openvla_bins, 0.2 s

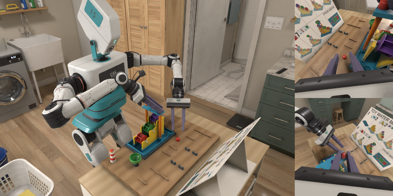R 63 55 1069, 73 54 42, 12 50 -86, 21. L 166 167 1167, -4 97 -25, -100 -2 9, 42. Camera 832, -3 -86 -51

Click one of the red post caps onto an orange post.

128 129 129 128 128 128 21 128 135 129 128 128 128 84
